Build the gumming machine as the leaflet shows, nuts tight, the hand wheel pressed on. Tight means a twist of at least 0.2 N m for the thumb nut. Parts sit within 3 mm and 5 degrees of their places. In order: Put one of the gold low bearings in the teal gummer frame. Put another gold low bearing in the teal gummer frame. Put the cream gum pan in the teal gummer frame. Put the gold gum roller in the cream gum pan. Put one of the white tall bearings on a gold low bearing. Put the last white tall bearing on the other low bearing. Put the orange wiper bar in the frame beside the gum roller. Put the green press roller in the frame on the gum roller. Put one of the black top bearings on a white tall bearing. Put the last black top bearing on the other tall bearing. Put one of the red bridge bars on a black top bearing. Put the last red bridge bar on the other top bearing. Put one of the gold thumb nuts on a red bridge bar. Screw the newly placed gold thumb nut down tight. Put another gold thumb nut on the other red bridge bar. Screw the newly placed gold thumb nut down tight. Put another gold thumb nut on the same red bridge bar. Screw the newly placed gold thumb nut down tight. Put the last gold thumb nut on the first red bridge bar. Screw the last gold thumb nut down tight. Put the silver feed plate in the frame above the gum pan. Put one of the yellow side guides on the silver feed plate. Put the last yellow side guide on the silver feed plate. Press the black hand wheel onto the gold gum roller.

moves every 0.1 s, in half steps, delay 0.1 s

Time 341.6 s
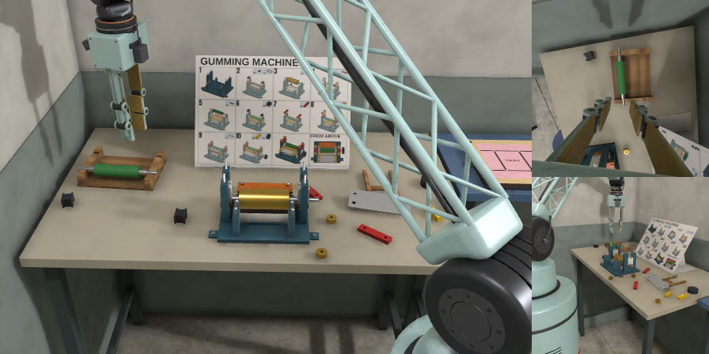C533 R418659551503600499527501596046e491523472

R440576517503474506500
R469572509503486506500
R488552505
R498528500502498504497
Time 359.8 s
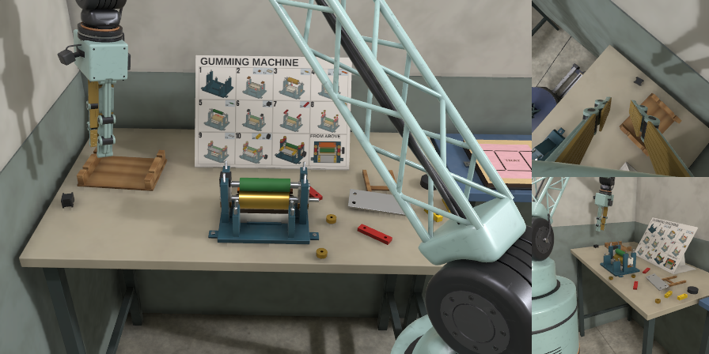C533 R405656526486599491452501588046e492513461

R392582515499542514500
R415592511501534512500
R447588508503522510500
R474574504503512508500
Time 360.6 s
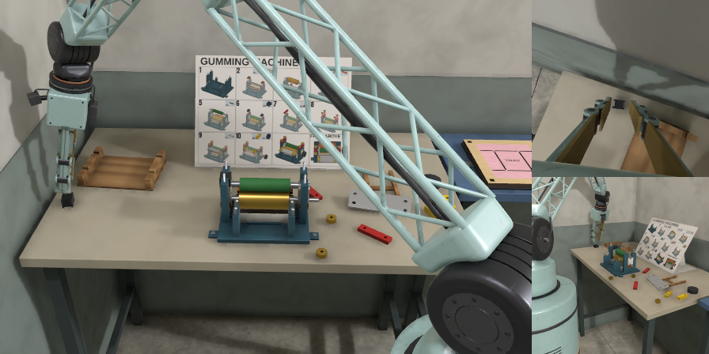C533 R382682529477597496482500598046e475535467

hold
hold
R500506500
R500512500
R500526498
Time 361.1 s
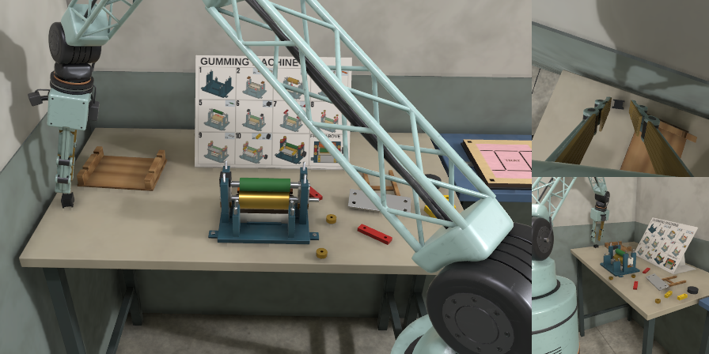C533 R382683529476597496482500598046e475534467

R500538498
R500546498
R500544498
R500528498
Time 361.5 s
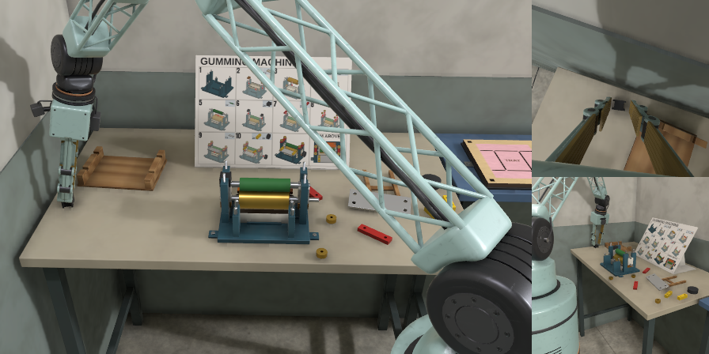C533 R382690529477597496482500598046e473538469

R500514500500500502478
hold
hold
hold
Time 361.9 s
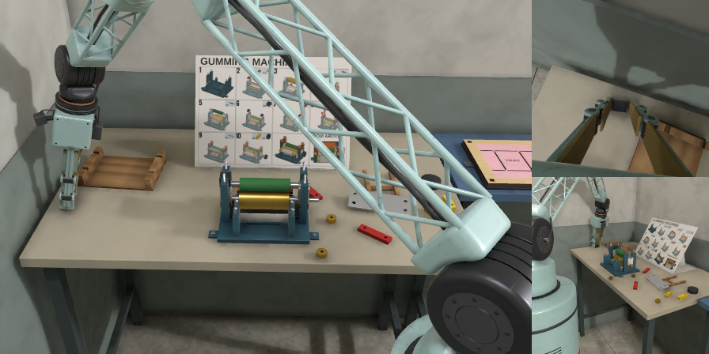C533 R382694529476597496482500598039e472540470

R500500500
hold
hold
R502494500
R504484500
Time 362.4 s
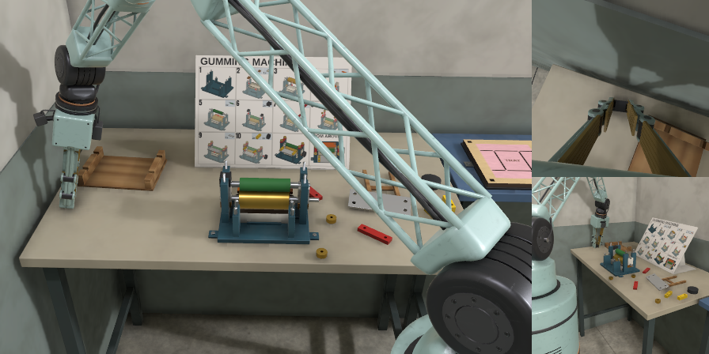C533 R382694528476597496482500598033e472540470

R518470500
R536464499
R548474498
R546494498
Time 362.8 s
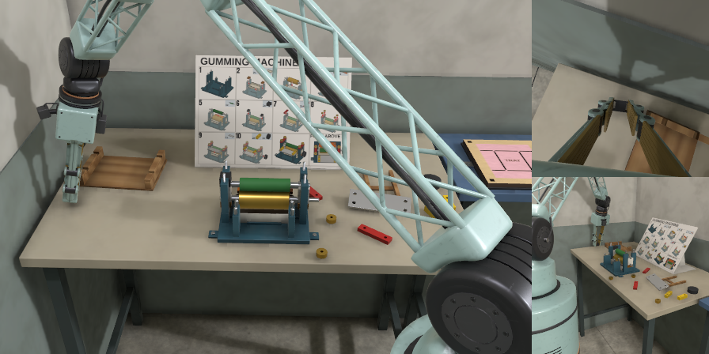C533 R386689528475597496482499598033e476535469

R530520501
R514534501
R504534500
R500520500
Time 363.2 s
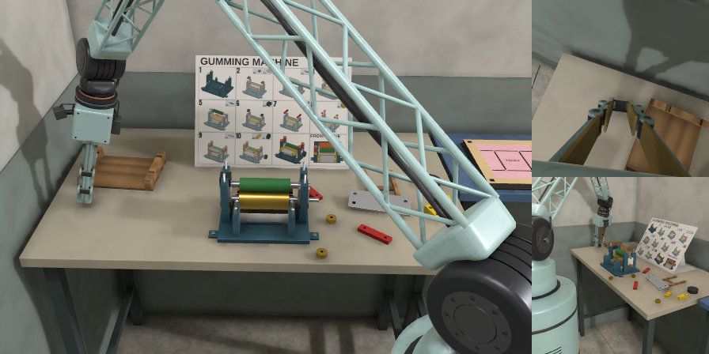C533 R393692528475597495482500598033e479533470

R500506500
R500502500
hold
hold
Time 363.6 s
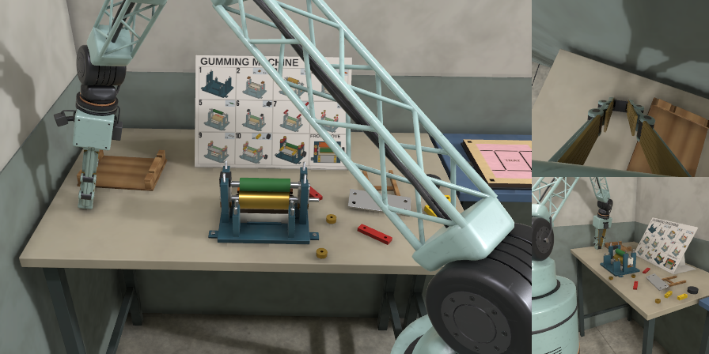C533 R393694528476597496482500598033e478535471

R500500500500500500510
R500500500500500500507
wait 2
R500498500
R500492500
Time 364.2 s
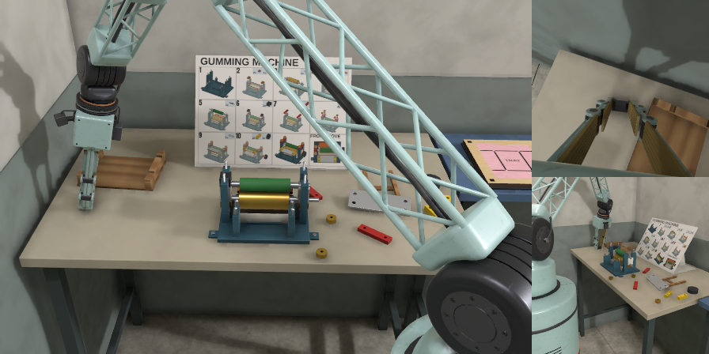C533 R393694528476597496482500598040e478535471

R500482500
R500462500500504498500
R500448500500510498500
R500452500500526496500
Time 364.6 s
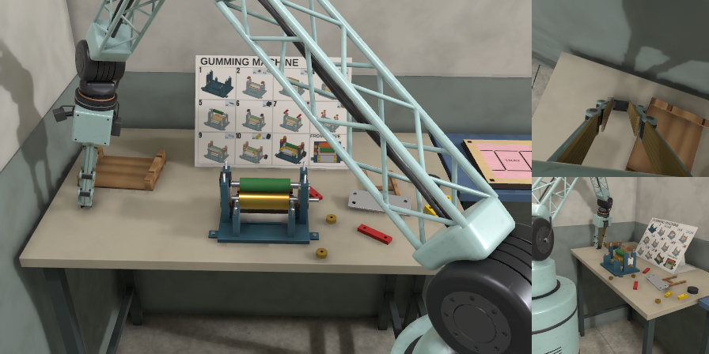C533 R393690528476597496484500599040e479532469

R498470500501542494500
R496488498501550490500
R498498500499554490500
R498500502499556490500
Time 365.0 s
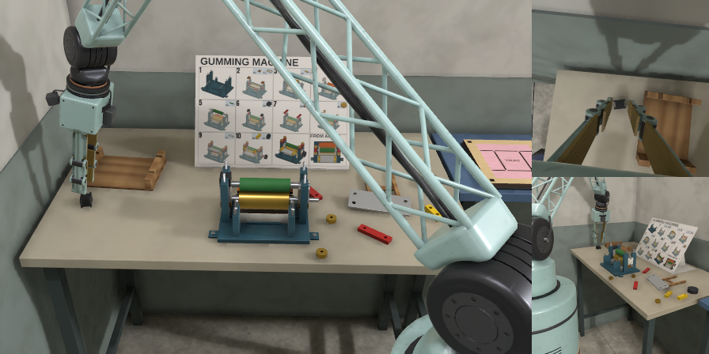C533 R393682528480598502512500599040e479527464

R500500500497558490500
R498500498497558492500
R498502500495562492500
R498500500495566492500
